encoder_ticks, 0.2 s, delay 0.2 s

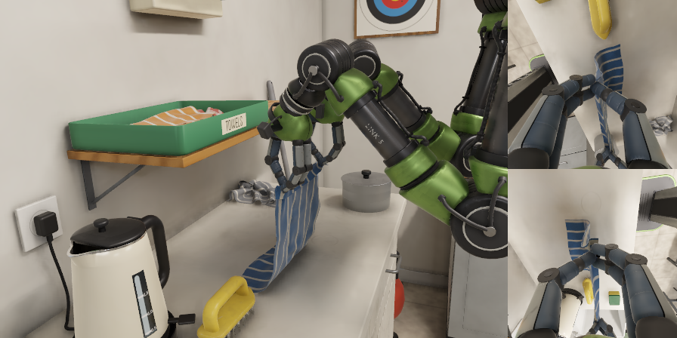R joints -39 9 128 -27 -99 -154, 450 2 245, 8 -1 -100, -100 1 -8, 0, tips 0 -4 141, 12 7 144, -12 6 144. L joints 2 0 140 14 -97 166, 453 211 247, 8 0 -100, 95 -32 8, 0, tips 0 7 144, 12 -4 146, -12 -2 146. Torso joints 760. Base. Camera 164 905 482, 44 -86 -26, -89 -44 -5
1605,2151,3505,1738,925,295,0,0,-4,141,12,7,144,-12,6,144,2076,2046,3644,2202,944,3931,0,0,7,144,12,-4,146,-12,-2,146,760,0,0,2048

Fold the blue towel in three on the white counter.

1565,2062,3507,1730,966,362,0,0,12,131,12,-10,136,-12,-10,136,2079,1928,3648,2193,1038,3920,0,0,-19,127,12,17,134,-12,19,133,760,0,0,2048
